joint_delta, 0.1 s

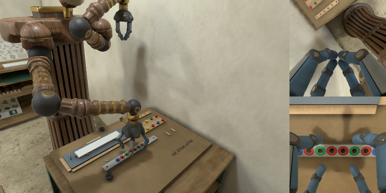R joints 34 81 -107 100 78 -75 36, 650 -97 72, 0 0 -100, 84 55 0, 99, tips 0 -59 178, 59 -1 178, 0 59 179, -59 0 179. L joints -61 107 31 135 -148 -112 -6, 288 252 622, 0 0 -100, 0 -100 0, 10, tips 0 14 179, 14 0 178, 0 -15 179, -14 0 178. Torso joints 416. Base. Camera 1169 -782 867, -49 74 -46, 82 57 4

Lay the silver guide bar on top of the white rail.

R500493495496493504498493t500504500i496501500m500495500r504500500 L500500501500500500500499i500500500m500500500r500500500 B500500500
